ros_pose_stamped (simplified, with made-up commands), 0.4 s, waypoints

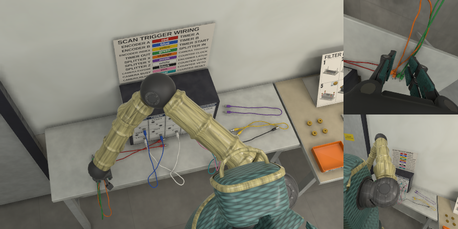R 646 137 65, 22 -11 -97, 41 91 -1, 34. Base. Camera 11 340 1729, 36 -34 -87, -65 -76 3
pose: {position: {x: 0.6462, y: 0.1370, z: 0.0648}, orientation: {x: 0.205, y: 0.971, z: -0.030, w: 0.118}}
gripper: {position: 0.0345}
base: {forward: 0.0000, left: 0.0000, turn_left: 0.000}

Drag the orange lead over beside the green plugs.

pose: {position: {x: 0.6463, y: 0.1406, z: 0.0228}, orientation: {x: 0.209, y: 0.970, z: -0.030, w: 0.117}}
gripper: {position: 0.0185}
